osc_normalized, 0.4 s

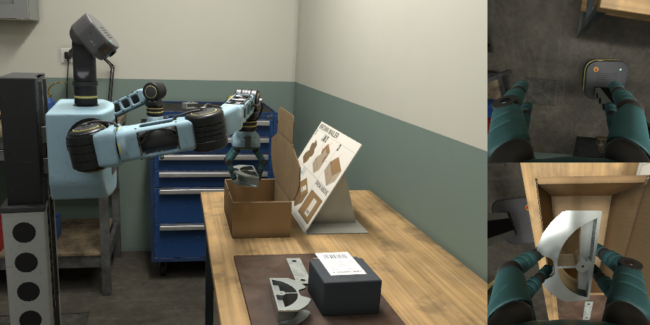R 498 -14 151, -1 0 -100, 99 -11 -1, 56, tips 19 -33 130, 19 39 131, -19 38 131, -19 -34 131. L 262 396 137, 0 0 -100, 0 -100 0, 112, tips 19 66 131, 19 -66 131, -19 -66 131, -19 66 131. Base. Camera 145 -1464 538, 23 95 -23, 97 -23 3

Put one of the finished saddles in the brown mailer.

[0.122, -0.046, -0.359, 0.000, 0.000, 0.000, 0.28, 0.000, 0.000, 0.000, 0.000, 0.000, 0.000, 0.000, 0.000, 0.000, 0.000, 0.000, 0.000, 0.000, 0.000, 0.000, 0.000, 0.000, 0.000, -1.00, 0.000, 0.000, 0.000, 0.000, 0.000, 0.000, 0.000, 0.000, 0.000, 0.000, 0.000, 0.000, 0.000, 0.000, 0.000]
